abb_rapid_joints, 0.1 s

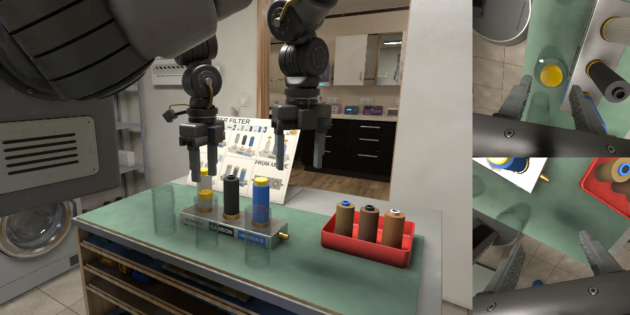R joints 121 26 -126 111 -61 19 -63, 500 -216 237, 0 0 -100, 81 -59 0, 72. L joints 107 -3 -104 108 -71 11 122, 410 -18 195, 0 0 -100, 98 19 0, 50. Torso joints 804. Base. Camera -55 -561 402, 71 67 -23, 69 -73 -1
T_ROB_R: MoveAbsJ [121.2,26.0,-125.6,111.2,-60.7,18.9,-62.6], vmax, fine, tool0;
T_ROB_R: g_MoveTo 72.0;
T_ROB_L: MoveAbsJ [106.7,-3.4,-104.3,108.0,-70.5,11.2,122.1], vmax, fine, tool0;
T_ROB_L: g_MoveTo 50.1;
Set_torso [803.8];
Set_base [0.0,0.0,0.0];

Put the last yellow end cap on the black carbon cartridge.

T_ROB_R: MoveAbsJ [121.2,25.9,-125.5,111.2,-60.7,18.9,-62.4], vmax, fine, tool0;
T_ROB_L: MoveAbsJ [106.3,-3.4,-104.5,107.9,-70.4,10.8,122.1], vmax, fine, tool0;
